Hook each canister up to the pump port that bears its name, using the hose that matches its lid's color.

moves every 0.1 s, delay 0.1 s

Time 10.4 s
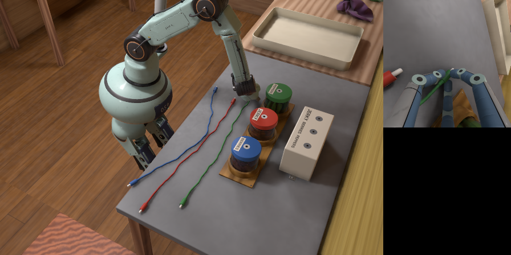C546 R569770570525571566594465502013t500487648i513507646m488510648e518648544

Rm508490494
Rm507490495
hold
hold
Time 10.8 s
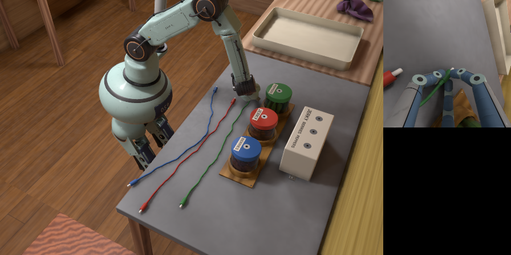C546 R569770570525571566594465502013t500487649i513507646m488511648e518648544

Rm506490495
Rt500501499
hold
Rt500501500
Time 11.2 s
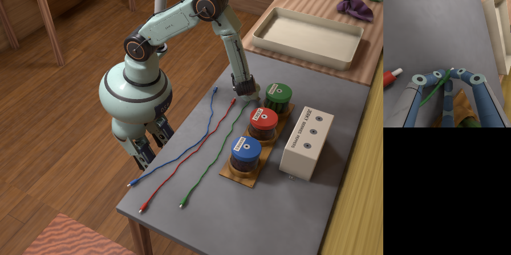C546 R569770570525571566594465502013t500487648i513507646m488511648e518648544

Rm505490496
R500502501
R500500501
R501497501
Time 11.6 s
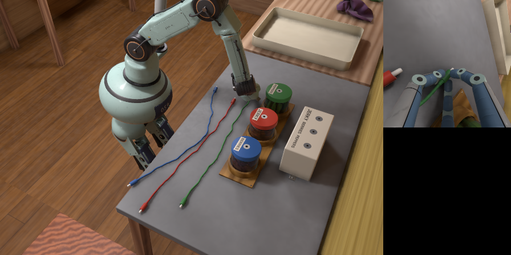C546 R569770570525571566594465502013t500487649i513507646m488510648e518648544

R500489501497499499500
R500480501493499499500t500506499m505492497
R501474501488498498500t500508499m505493497
R502471500485497498500t500509498m504494497
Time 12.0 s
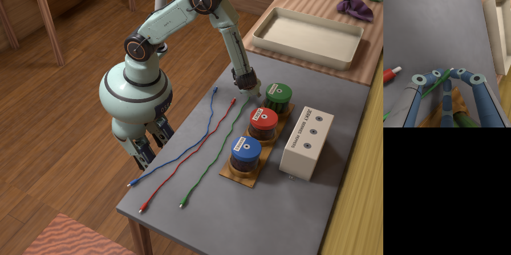C546 R569764571525575561593464505014t500484651i513507646m488508647e514643546

R502470500482497499500t500509498
R502470499481497499500t501509498
R503470499482497499500
R504471498482497499500
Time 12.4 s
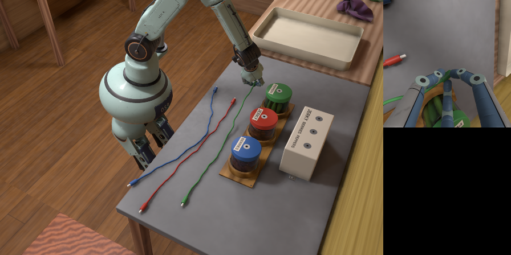C546 R570751570525588540592465519013t500487652i513507646m487509648e502630556

R505471497482496499500
R506472497482496500500
R507472497481496500500
R507473496481496500500
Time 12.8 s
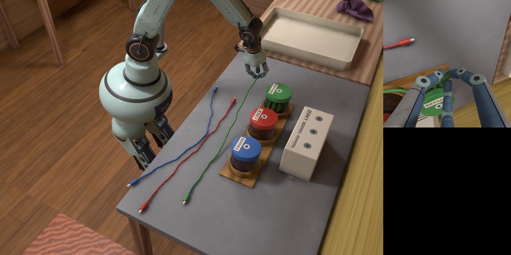C546 R572739568524596516590472533013t500487652i513507646m487509648e492623564

R507474494482496501500
R509474493482497502500
R511474492481497502500
R512477491481496502500
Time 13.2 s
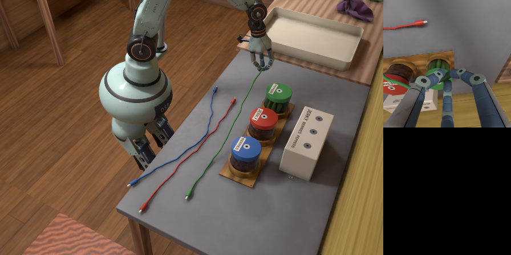C546 R575727565522597491588484544013t500487652i513507646m486509648e488621568

R514479489481496502500
R515482487481496502500
R517487485481497502500
R518493485482497503500
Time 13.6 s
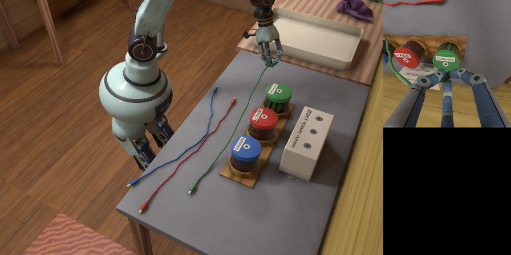C546 R581718559521592465585500552013t500487652i513507646m486509648e491622571

R518502485482497504500
R517510486481497504500
R514518488481497504500
R511524492483497504500
